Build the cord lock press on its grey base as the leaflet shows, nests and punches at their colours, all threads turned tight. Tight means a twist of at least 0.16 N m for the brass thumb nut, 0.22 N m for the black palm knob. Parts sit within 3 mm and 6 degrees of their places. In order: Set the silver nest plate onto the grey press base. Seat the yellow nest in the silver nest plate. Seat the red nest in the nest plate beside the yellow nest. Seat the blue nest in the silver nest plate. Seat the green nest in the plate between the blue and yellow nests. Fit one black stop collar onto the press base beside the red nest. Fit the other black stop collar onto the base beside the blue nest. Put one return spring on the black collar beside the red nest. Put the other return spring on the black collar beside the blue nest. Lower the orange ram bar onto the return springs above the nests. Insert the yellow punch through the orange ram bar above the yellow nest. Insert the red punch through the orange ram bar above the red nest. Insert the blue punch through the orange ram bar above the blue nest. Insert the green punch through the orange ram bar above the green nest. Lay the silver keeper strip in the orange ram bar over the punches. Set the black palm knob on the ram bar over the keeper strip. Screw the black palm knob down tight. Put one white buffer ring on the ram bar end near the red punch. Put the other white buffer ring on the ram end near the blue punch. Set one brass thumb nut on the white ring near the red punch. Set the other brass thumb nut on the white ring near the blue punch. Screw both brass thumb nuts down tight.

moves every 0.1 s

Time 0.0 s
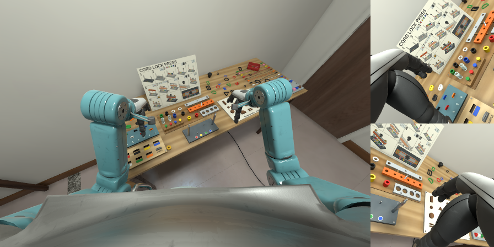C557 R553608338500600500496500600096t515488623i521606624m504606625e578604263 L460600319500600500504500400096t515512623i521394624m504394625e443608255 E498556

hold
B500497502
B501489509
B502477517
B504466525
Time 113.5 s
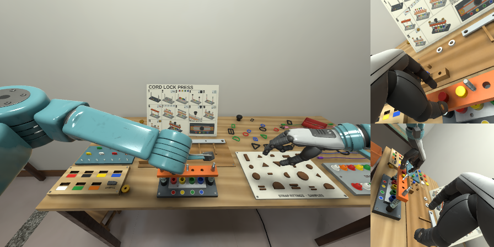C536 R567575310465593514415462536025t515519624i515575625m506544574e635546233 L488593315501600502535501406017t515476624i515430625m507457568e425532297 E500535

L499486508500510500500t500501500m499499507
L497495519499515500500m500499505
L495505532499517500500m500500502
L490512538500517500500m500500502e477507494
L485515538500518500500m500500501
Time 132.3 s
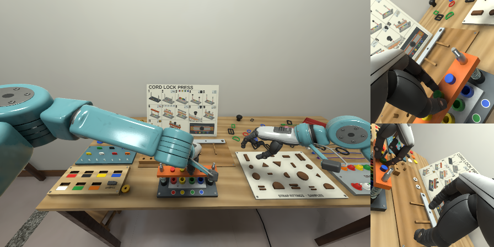C536 R557585326476596516426471561027t515518624i515576625m506544574e628564249 L506596315500600498467498406009t516470625i516438626m507455563e426531297 E500535

R479522535496518495500 L499484500t500509500i500489500m500502504
R478522535497518495500 L496484500502504499500t500510500i500489500m500503505
R478522536497518496500 L492486499504509498500m500501507
R478522536496518497500 L479486497505513497500m499500506
R479522536495518497500 L465485495506514496500m499499505
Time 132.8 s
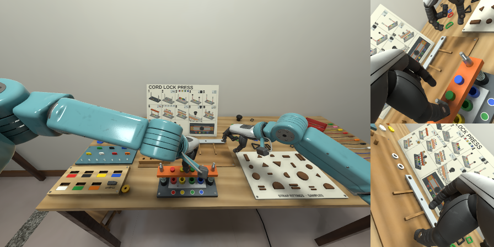C536 R546597345488598515448481583027t515518624i515576625m506544574e613575268 L502588315502600503457504410024t515481625i516426626m507457571e417528294 E500535

R479522535495518497500 L454486494506514496500m500499503e436498471
R479522535495518498500 L449488494505513496500m500499502e435500462
R480523536495518498500 L447490494505513496500
R480524536494518498500 L446491494505514496500m500500501
R479523536494518498500 L446491494505516496500
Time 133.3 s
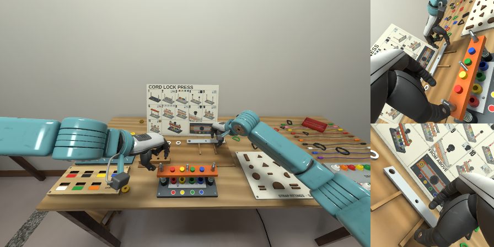C536 R535608363495600507477492597027t515518624i515576625m506544574e591579283 L476582312512599512436517425025t515481625i516426626m506456574e383530272 E500535

R480521534495517498500 L447491494505516495500
R485517526496514498500 L448492494505515495500
R491513518498509498500 L450492495505515494500
R496508509499505499500 L451492495504515494500
L451492496504515495500
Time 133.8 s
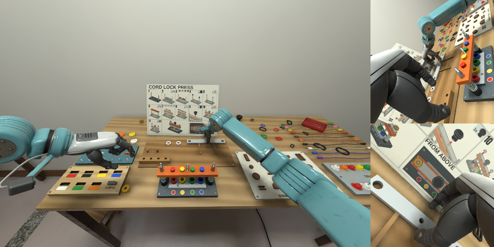C536 R528616375499600501498499600027t515518624i515576625m506544574e572576291 L449577309526595516421531447025t515481625i516426626m506456574e366540240 E500535

L458492496504513495500
L469494496503511496500
L483497497
L494500499500503500500
hold
